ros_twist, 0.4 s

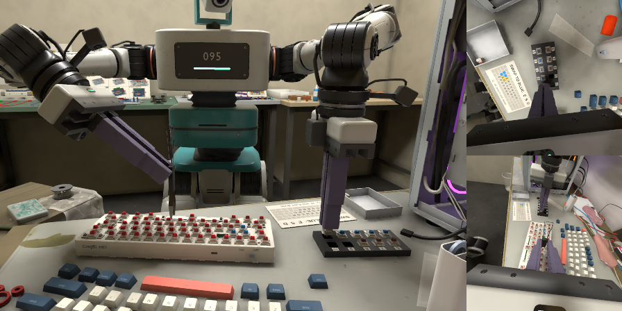R 593 -50 122, 10 76 -64, 99 -6 8, 14. L 587 208 42, 0 0 -100, 100 4 0, 3. Base. Camera 1025 47 270, -96 2 -27, 1 100 1

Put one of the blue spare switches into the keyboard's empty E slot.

right_twist: {linear: {x: 0.000, y: 0.000, z: 0.000}, angular: {x: 0.00, y: 0.00, z: 0.00}}
right_gripper: {position: 0.000}
left_twist: {linear: {x: 0.004, y: -0.040, z: 0.049}, angular: {x: 0.00, y: -0.01, z: -0.01}}
left_gripper: {position: 0.000}
cmd_vel: {linear: {x: 0.000, y: 0.000}, angular: {z: 0.000}}
